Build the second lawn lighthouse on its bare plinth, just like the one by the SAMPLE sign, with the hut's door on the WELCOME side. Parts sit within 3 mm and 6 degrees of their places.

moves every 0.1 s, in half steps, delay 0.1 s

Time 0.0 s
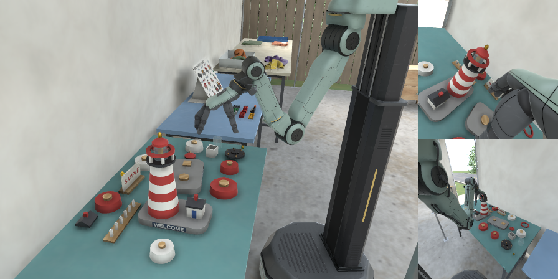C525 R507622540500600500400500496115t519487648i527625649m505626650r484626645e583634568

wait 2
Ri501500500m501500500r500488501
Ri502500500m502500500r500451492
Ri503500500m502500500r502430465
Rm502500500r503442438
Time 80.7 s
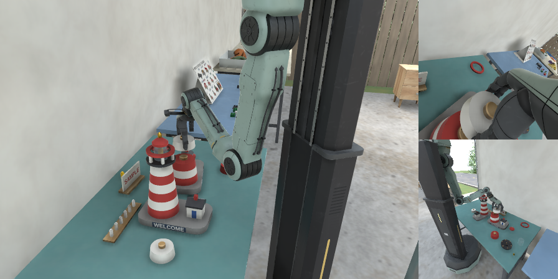C525 R472653575500600501479499598088t520503649i531610650m508610650r487551568e525624480

R499522474
hold
R500500500
hold
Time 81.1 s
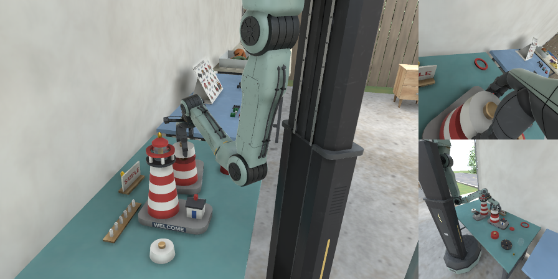C525 R472657570500600500479500598088t520503649i531610650m508610650r487551568e529625474

R500500500500498500500
R499510498
R500520497
R500522497
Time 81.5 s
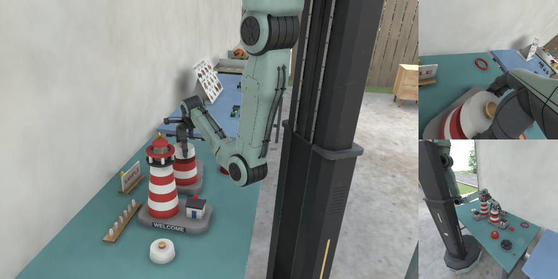C525 R472657570500600500478500598088t520503649i531610650m508610650r487551568e529625474

R499520498
R500518500
R502516499
R500510500
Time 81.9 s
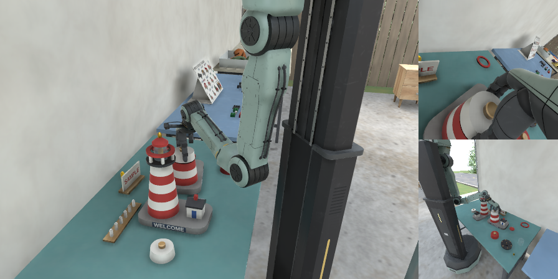C525 R472663570500600500478500598088t520503649i531610650m508610650r487551568e530625472

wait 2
Rt501518500i499491500m500490499
Rt500506500i500497500m500497500
Rt500499500i500501500m500501500
hold
Ri500501500m500501500
Rt500500501i500501500m500501500
Rt500498500i500503500m500503500
Rt500493500i500507500m500507500r500499503
R500498500r500498507
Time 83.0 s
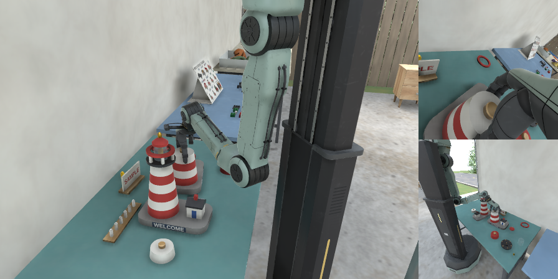C525 R472664570500600500478500598094t520500649i531613650m508613650r487551568e530625472

Rt500497500i499501500m500501500r500497508
R500482500t500502500r500499507
R500458500r500499505
R518448509r500500503
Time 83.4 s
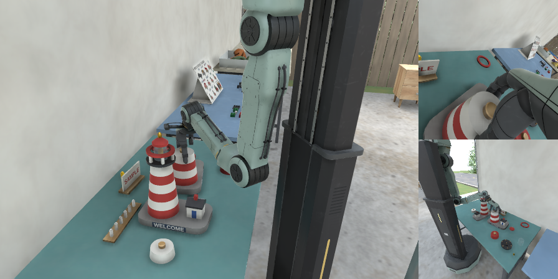C525 R472662570500600500478500598103t520495649i531617650m508617650r487548576e530625472

R543454524r500500502
R566472536500502500500
R582496546500504500500
R586520550
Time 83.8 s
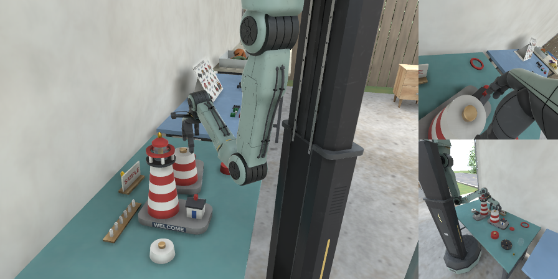C525 R478653574500600500478500598101t520497649i530616650m508617650r487548579e529625475

R583540550500504500500
R578550550502504499500
R577552548502504499500
R577554548
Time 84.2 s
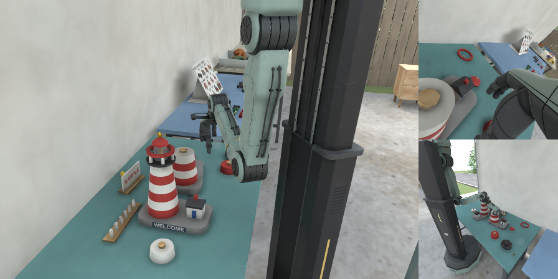C525 R497659584499600499481500598101t520497649i530616650m508617650r487549580e531625477

R575556547502502499500
R572560546
R570564546
R555562538502502499500
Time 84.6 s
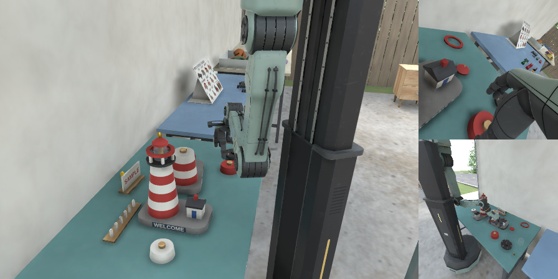C525 R513671595499600500482500598101t520497649i530616650m508617650r487549580e533624483

R535556523
R517538512
R505516503
hold
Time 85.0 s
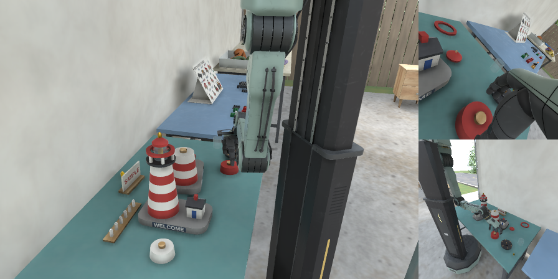C525 R525684602499600500483500599101t520497649i530616650m508617650r487549580e535623488

hold
R499502498
R500520500
R500538500502500499500
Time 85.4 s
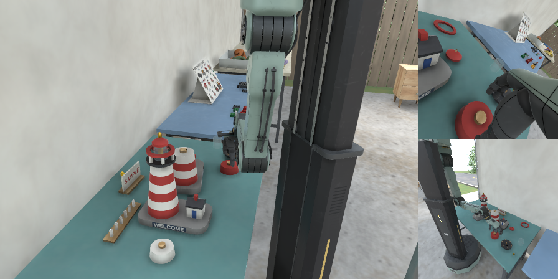C525 R525685602500600500483500599101t520497649i530616650m508617650r487549580e535623487

R500546500
R500544500i500499500m500498500
R500530500t500504500i500496500m500495500
R500514500m500495500
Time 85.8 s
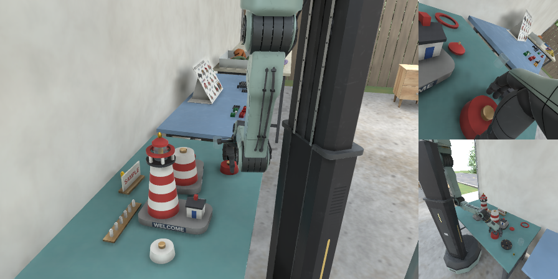C525 R525694602500600501483500599101t520497649i530616650m508616650r487549580e534623488

Ri500496500m500495500
Rt499503500i500496500m500495500
R500500500t499503500i500496500m500495500
Rt500503500i500496500m500495500
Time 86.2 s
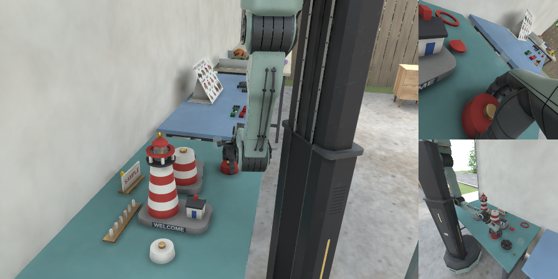C525 R525696602500600501483499599090t520501649i530610650m508610650r487549580e534623488

Rt500503500i500496500m500495500
Ri500496500m500495500
Rt500498500i500496500m500501500
Ri500496500m500501500
Rt500504500i501500500m500498500
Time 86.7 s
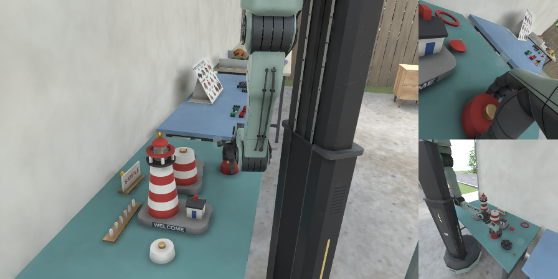C525 R525696603500600501483499599084t519502649i530605650m508605650r487549580e534623488

Rt501514500i500497500m500493499r500500497
Rt501521500i499493500m500490499r500500496
Rt501521500i499491500m500489499
Rt500521500i499489500m500488499r500500497
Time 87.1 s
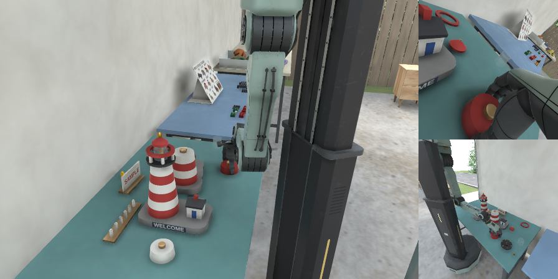C525 R525696603500600501483499599081t520505649i531604650m508605650r487549577e534623488

Rm500488498r500500497
Rt500521499r500500497
Rr500501497
R500498500r500501497
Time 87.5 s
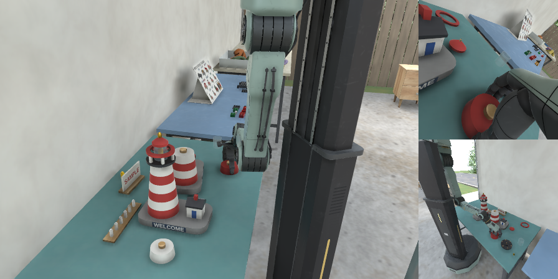C525 R525696603500600501483499599080t519505649i531604650m508604650r487549573e534623488

R500486500
R497470497r500501497
R484446490500502500500
R469428482
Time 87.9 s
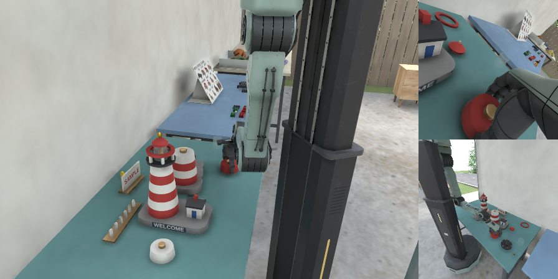C525 R525694602500600501483499599080t519505649i531603650m508604650r487550570e534623488

R458418475499502498500r500501499
R449416470
R443418466500502500500
R441420466
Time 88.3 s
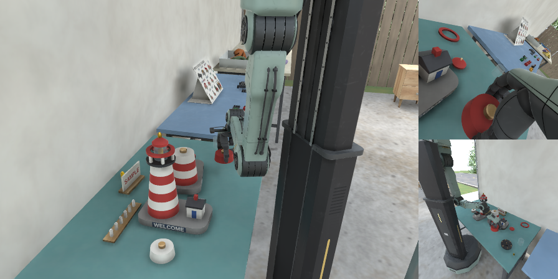C525 R516676597501600501485499599080t519505649i531603650m508604650r487551568e533624482

R439420465498502501500
R439420465498504501500
R437424464
R431430461
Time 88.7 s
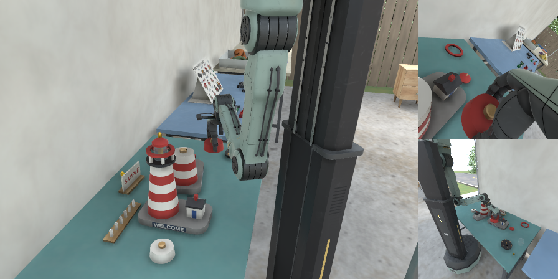C525 R503658589501600502487499599080t519505649i531603650m508604650r487551568e531625479

R424442456497502500500
R418458451497504500500
R412474448500504500500
R415490448
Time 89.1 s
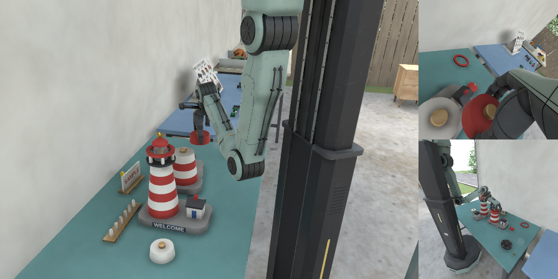C525 R487645580501600501489499599080t519505649i531603650m508604650r487551568e528625479

R434510459498502501500
R458524475
R480520488
hold
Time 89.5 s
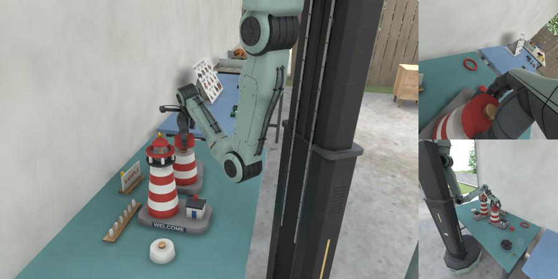C525 R472647571501600501491499600080t519505649i531603650m508604650r487551568e525625477

hold
hold
R502510499500500503500t502521500
R503520500
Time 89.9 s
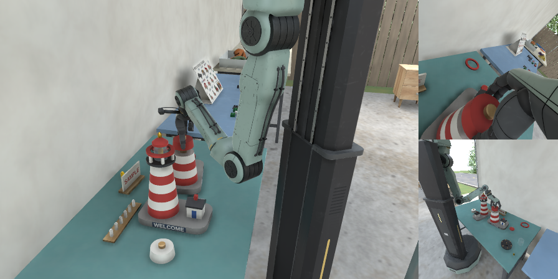C525 R471648571501600501491499600080t519505649i531603650m508604650r487551568e526625477

R503522500500500503500
R500520500
R500518500
R500516500
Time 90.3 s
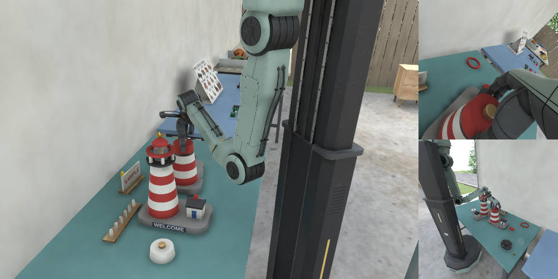C525 R472652571499600500491499600080t520505649i531603650m508604650r487551568e527625475

R500510500
hold
hold
Rt500511500i500495500m500495500
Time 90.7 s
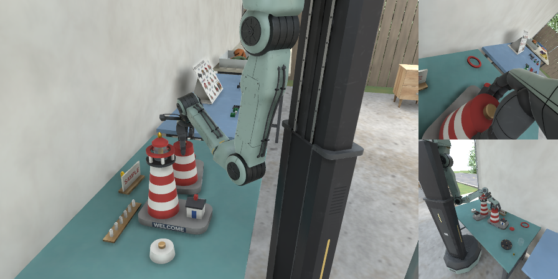C525 R472655571499600501491499600081t520504649i531604650m508604650r487551568e527625475

Rt500499500i500499500m500499500
Ri500501500m500501500
hold
Rt500501500i500501500m500501500
Rt500499500i500502500m500501500
Rt500496500i500506500m500505500r500500501
Rt500492500i500509500m500510500r500498505
Rt500494500i500508500r500499506
R500498500t499500500i500501500m500502500r500498510
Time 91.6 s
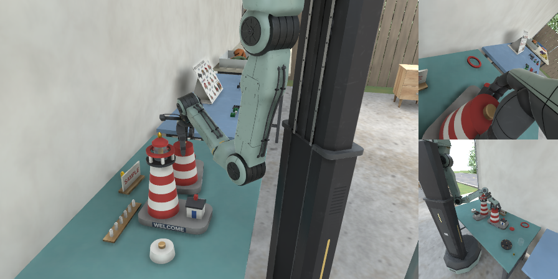C525 R472655571499600501491499600091t520499649i531609650m508608650r487551568e528625475

R500482500t499501500i500501500m500499500
R499456498t500508501i500497500m500495500r500499503
R484444487502502499500t500501500i500500499m500499500r500500501
R460448471500504497500t500501500i500501500r500500501
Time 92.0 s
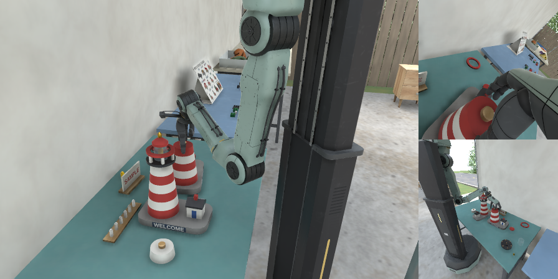C525 R471650571499600501491499600096t519498649i531613650m508612650r487549579e527625476

R437466456499504498500t500509501i500496501m500496500r500500499
R423486445499506498500t500500499i500499500m500501500r500500501
R416500437500506500500t500501500i500499500m500499500
R417508434498506501500t500496499i500502499m500503500r500500501
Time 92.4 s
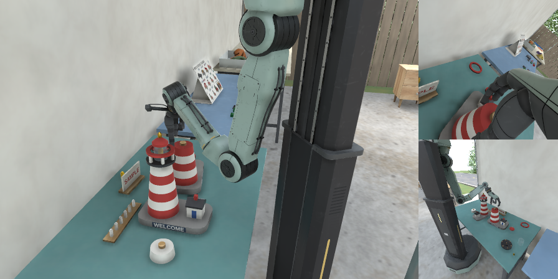C525 R462642563500600501494499600088t520503650i531611651m508610650r487549579e521624478

R421516430497506500500
R423518429498504501500
R429522427498504501500
R433526423
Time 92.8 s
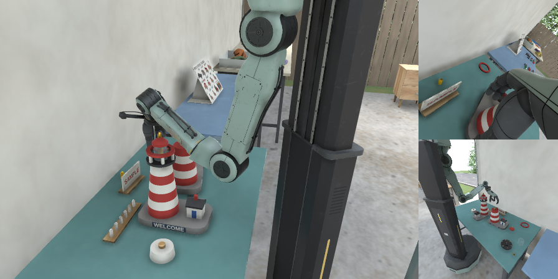C525 R441645546500600501500499600093t520500649i531612650m508612650r487549580e514623477

R439528421498502501500
R446530417498504501500
R455534412
R464534407
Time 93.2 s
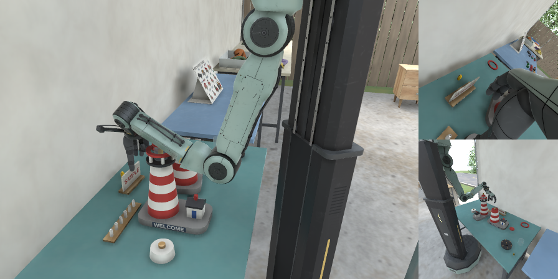C525 R428651529500600501503499600093t520500649i531612650m508612650r487549580e509622473

R479536406
R492538403
R509536404497498500500
R526534406499496498500
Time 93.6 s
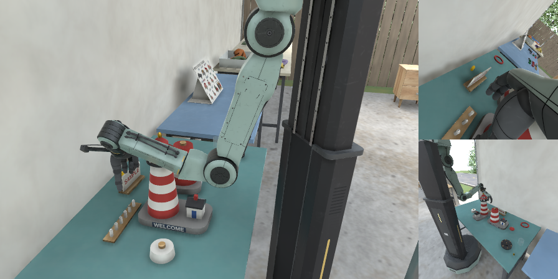C525 R422660508500600501503499600093t520500649i531612650m508612650r487549580e509623468

R542530410497496500500
R557526419497496500500
R568526425497496500500
R575524430497496500500
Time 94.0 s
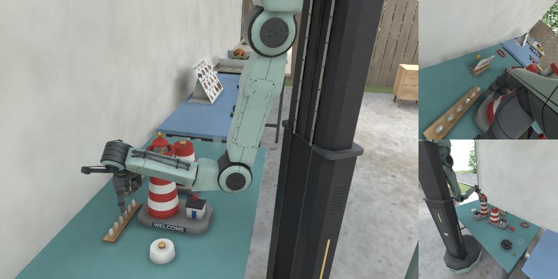C525 R431666488500600501501499600093t520500649i531612650m508612650r487549580e519625464

R578526435
R581530438499498498500
R581536441499496498500
R578542443
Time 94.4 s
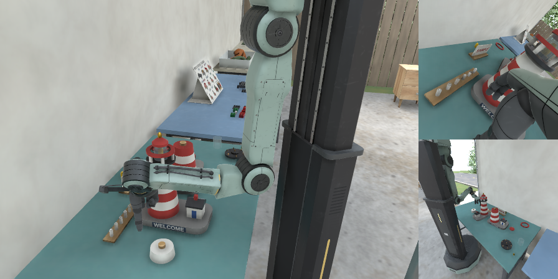C525 R447672473499600501498499600094t520500649i531612650m508612650r487549580e534626465

R561548454496498498500
R538550471
R520536486
R507516496
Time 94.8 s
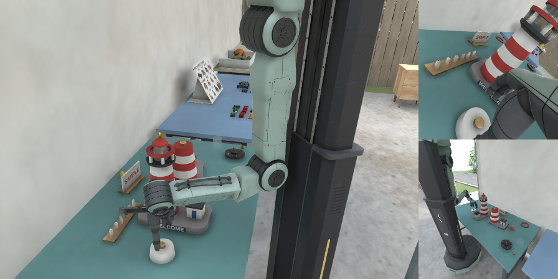C525 R460682463499600501497499600094t520500649i531612650m508612650r487549580e543625470

hold
hold
R500502500
R500520500
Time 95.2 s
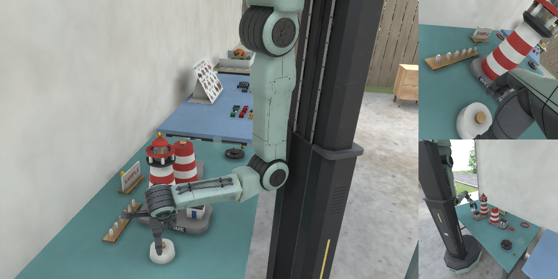C525 R461684462500600500497500600094t520500649i531612650m508612650r487549580e544625470

R500538500
R501544502
R501542502t500502500i500497500m500498500
R502530499t500505500i500494500m500495500
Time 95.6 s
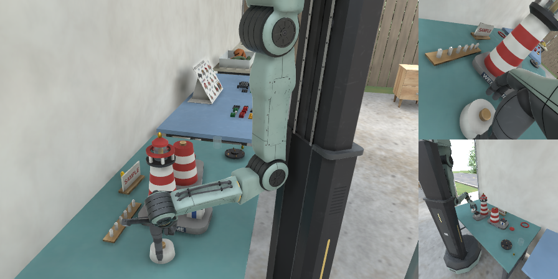C525 R461691462500600500497500600094t520500649i531612650m508612650r487549580e543625470

R502514499t500505500i500494500
R500504500t500505500i500494500m500495500
Rt500505500i500494500m500495500
Rt500505500i500494500m500495500
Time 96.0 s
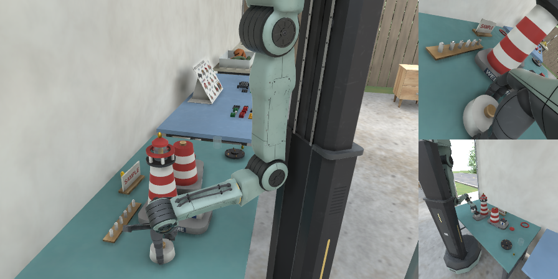C525 R462696462500600500497500600082t520505649i531605650m508607650r487549580e543625470

R500500500t500505500i500494500m500495500
Rt499500500i500499500m500495500
Rt500499500m500495500
Rt500507500i500496500m500498499r500500499
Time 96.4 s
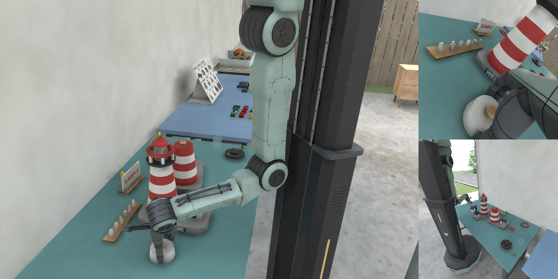C525 R462696462500600500497500600075t519507649i531601650m508601650r487549580e543625470

Rt501516500i499493500m500496499r500500496
Rt501522499i499491500m500494499
Rt501520499m500492499r500500496
Ri499489500m500491499r500500497
Rr500500497
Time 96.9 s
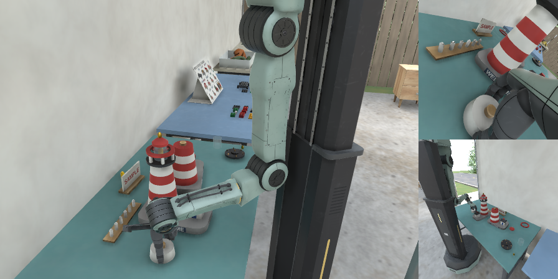C525 R462696462500600500497500600072t519510649i531601650m508601650r487549576e543625470

Rt501519499r500501497
hold
Rr500501497
hold
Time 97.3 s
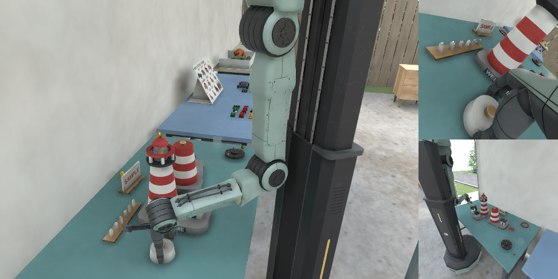C525 R462695462500600500497500600072t519509649i531600650m508601650r487549572e543625470

R500500500r500501497
R500490500e500490500
R500474500e500472500
R500460500r500501499e500460500
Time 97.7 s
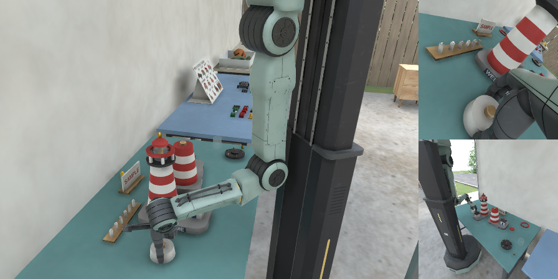C525 R462695462500600500497500600072t519509649i531600650m508601650r487550569e543625470

R500458500e500458500
R500466500e500464500
R500482500e499480498
hold
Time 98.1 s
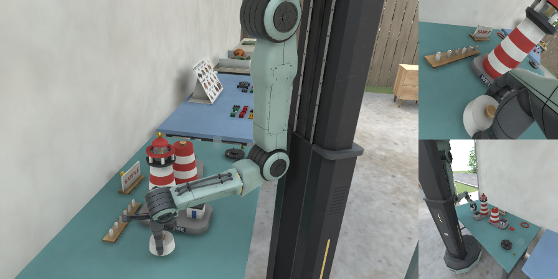C525 R462687462500600500497500600072t519509649i531600650m508601650r487552568e543616470

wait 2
R500498500
hold
R486484509500498500500
R468464518
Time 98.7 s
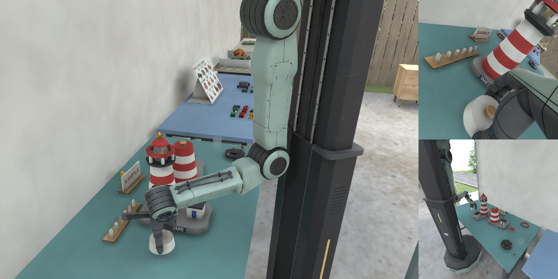C525 R462686462500600500497500600072t519509649i531600650m508601650r487552568e543615470

R449450532501498502500
R432444546503496500500
R424444553502496499500
R422444557500496500500
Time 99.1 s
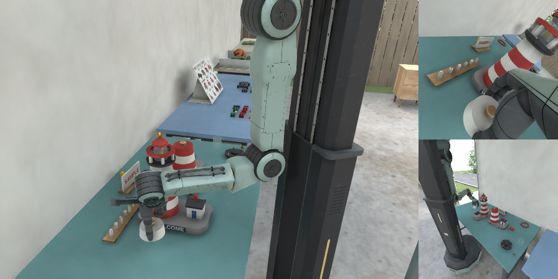C525 R451676469500600500494500600072t519509649i531600650m508601650r487552568e538616467

R426444561501496502500
R429444565
R435444569501498502500
R442444574
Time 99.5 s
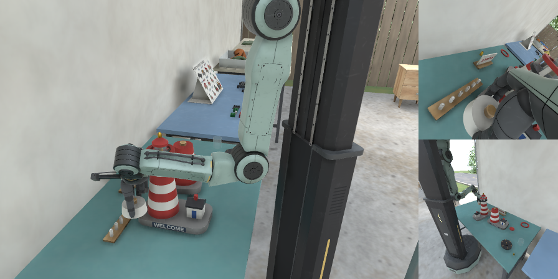C525 R435664483500600500492501600072t519509649i531600650m508601650r487552568e526616464

R456444581503498500500t502520499i499490499
R468444587
R485444591
R498446595501502502500
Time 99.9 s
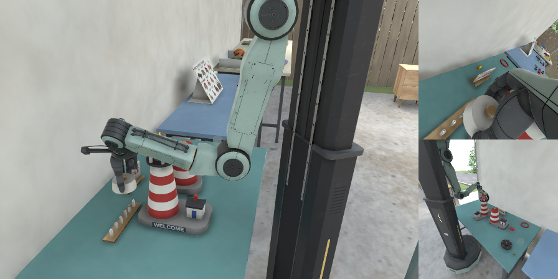C525 R425652500501600500490500600072t519509649i531600650m508601650r487552568e515614466

R513450596501504502500
R524452594501506502500
R534456591503508500500
R546458589503508500500
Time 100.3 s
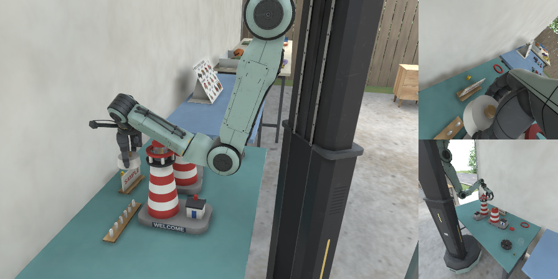C525 R427640521500600499493501600072t520509649i531600650m508601650r487552568e511613471

R555462585502506499500
R563468582502506499500
R569472580502506499500
R574474576502506499500
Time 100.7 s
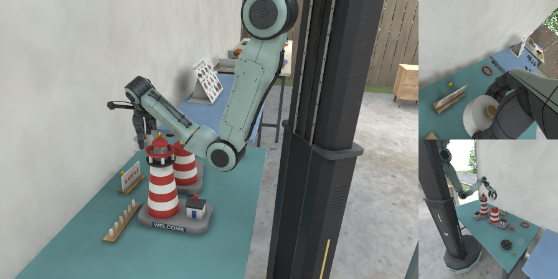C525 R439632541500600500498500600072t520509649i531600650m508601650r487552568e513613476

R576476572503506500500
R577480571
R580486571500504500500
R582492570
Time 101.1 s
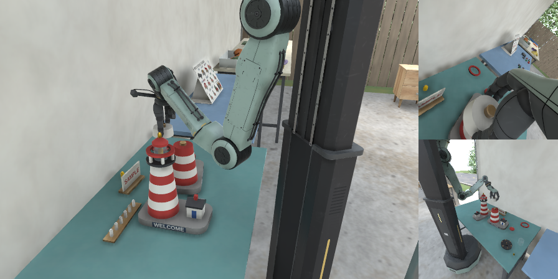C525 R453628555500600500501500600072t520509649i531600650m508601650r487552568e517613480

R569504557502504499500
R550518539
R527520519
R509508505
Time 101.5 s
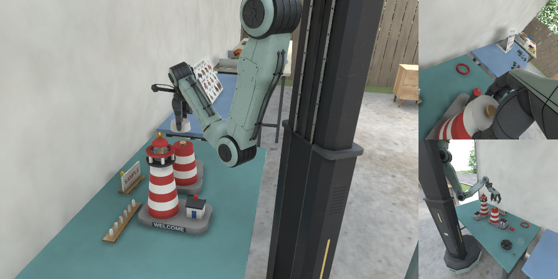C525 R471628570500600499504501600072t520509649i531600650m508601650r487552568e521614482

R500500500
hold
hold
hold
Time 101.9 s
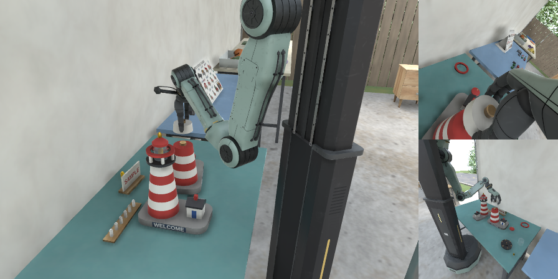C525 R472629571500600500504500600072t520509649i531600650m508601650r487552568e522614481

R500502500
R500512500e500514500
R500528500e500530500
R500540500e500540500
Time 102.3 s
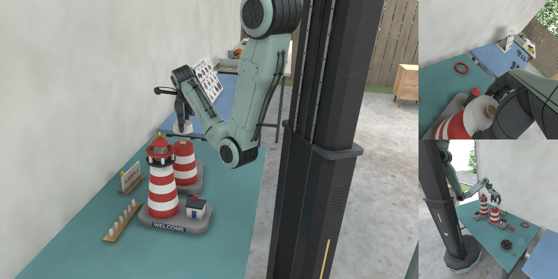C525 R472630571500600500504500600072t520509649i531600650m508601650r487552568e522615481

R500540500e500542500
R500530497e498534501
R500512497e498518501
R500502500
